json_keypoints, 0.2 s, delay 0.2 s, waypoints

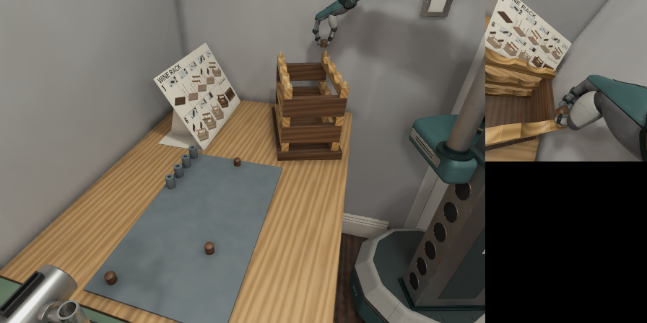R 403 456 1076, 0 0 -100, 63 78 0, 16, tips 15 30 125, 21 60 126, 4 61 125. Base. Camera -751 732 1403, 80 2 -60, 1 -100 -3
{"arm": {"points": [403.9, 455.5, 1196.3, 392.0, 441.6, 1076.3, 414.5, 469.5, 1076.2], "thumb": [14.8, 29.8, 124.6], "index": [21.0, 60.0, 126.0], "middle": [4.3, 61.2, 125.1]}, "base": [0.0, 0.0, 0.000]}

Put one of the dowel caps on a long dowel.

{"arm": {"points": [428.5, 439.5, 1197.9, 421.9, 431.6, 1077.8, 435.9, 447.6, 1077.9], "thumb": [16.8, 44.3, 120.7], "index": [20.6, 49.6, 122.6], "middle": [4.5, 57.5, 123.8]}}
